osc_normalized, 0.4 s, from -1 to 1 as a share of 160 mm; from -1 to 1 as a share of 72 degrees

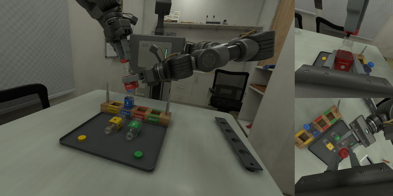R 537 -10 333, 0 34 -94, 42 85 31, 30. L 539 11 254, -1 -94 -34, -100 1 0, 45. Base. Camera 1042 237 370, -91 -25 -33, -30 95 9

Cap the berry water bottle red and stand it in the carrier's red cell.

[0.003, 0.024, -0.052, 0.000, 0.000, 0.000, 0.99, 0.000, 0.000, 0.000, 0.000, 0.000, 0.000, 0.23, 0.000, 0.000, 0.000]
